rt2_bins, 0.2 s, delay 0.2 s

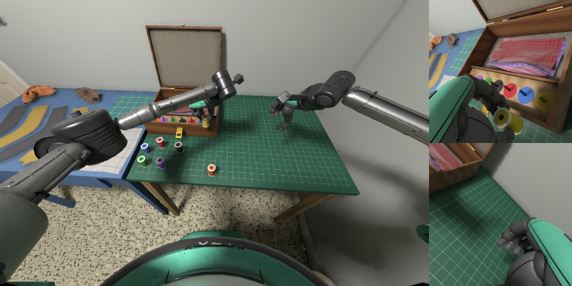R 504 -239 174, 1 0 -100, 99 14 1, 60, tips 15 9 124, 21 84 125, 4 85 126, -13 85 122, -28 87 110. L 559 40 138, -1 0 -100, -68 -73 0, 22, tips 16 -27 124, 24 -64 126, 5 -62 125, -10 -43 56, -22 -42 50. Base. Head 0 48. Camera 109 0 548, 61 0 -79, 0 -100 0

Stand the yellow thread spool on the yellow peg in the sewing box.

0 128 128 128 128 128 128 95 128 128 128 128 128 128 128 128 128 128 128 128 128 128 128 136 126 130 128 128 102 237 128 128 128 128 128 128 128 128 128 128 128 128 128 128 128 128 128 128 128 128
